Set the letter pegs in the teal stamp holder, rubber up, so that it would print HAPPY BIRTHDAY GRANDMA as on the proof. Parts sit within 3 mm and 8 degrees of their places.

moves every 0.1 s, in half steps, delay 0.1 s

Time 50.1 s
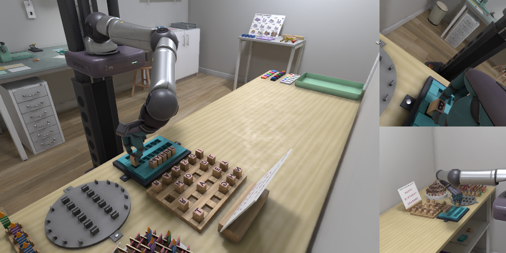C531 R461612389498600500423499563007t515531624i516561625m507545562r490543556l478542550e478540460

R498524502
R498524502
R498526502
hold
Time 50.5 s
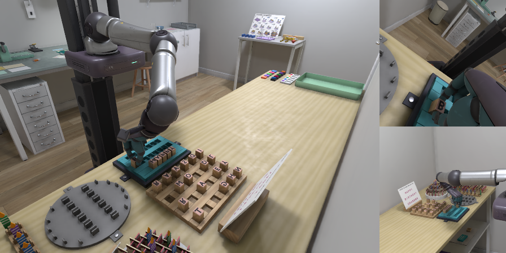C531 R461616389498600500423499563007t515531624i516561625m507545562r490543556l478542550e478542459

hold
hold
R498506502t503521493i504479492
R498500502t500499500i500499500
R496498502t500498500i499502500
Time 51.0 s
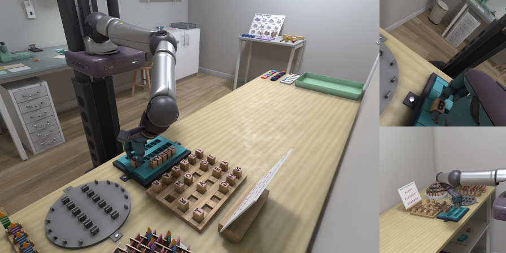C531 R461616389498600500423499563008t516530624i518562626m507545562r490543556l478542550e478542459

R496494500t499496500i499504500e500504500
R496480502t500496500i499505499m500500502r500499502l500499501e504500506
R498464502t500497500m500499507r500498506l501498505e504488504
R500454502500496500500t500499500m500498508r500499504l500499504e507480511
